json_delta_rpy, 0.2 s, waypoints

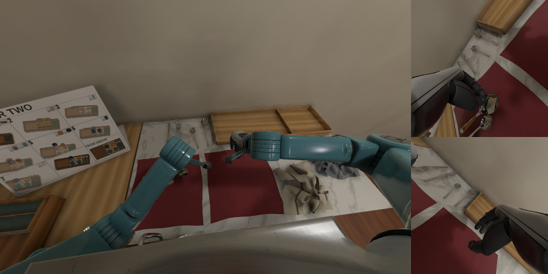R 401 -165 928, 0 0 -100, 100 -1 0, 30, tips 15 24 124, 21 69 126, 4 69 125. L 373 61 897, -20 19 -96, -98 -3 20, 0, tips 16 -43 122, 21 -54 124, 4 -56 125. Base. Camera 127 -10 1402, 60 -8 -79, -13 -99 0

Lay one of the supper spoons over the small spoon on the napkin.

{"right": {"position": {"x": 0.0, "y": 0.1, "z": 0.0}, "thumb": {"thumb_x": -0.3, "thumb_y": 0.3, "thumb_z": 0.0}, "index": {"index_x": 0.0, "index_y": 0.1, "index_z": 0.0}, "middle": {"middle_x": 0.0, "middle_y": -0.4, "middle_z": -0.1}}, "left": {"position": {"x": -4.8, "y": -5.4, "z": -9.0}, "rotation": {"roll": 0.4, "pitch": -0.1, "yaw": 1.0}, "thumb": {"thumb_x": 1.9, "thumb_y": -10.5, "thumb_z": -4.1}, "index": {"index_x": -0.3, "index_y": 7.3, "index_z": -2.8}, "middle": {"middle_x": 0.1, "middle_y": 2.6, "middle_z": -1.0}}, "base": {"forward": -0.1, "left": -0.2, "turn_left": 0.0}}
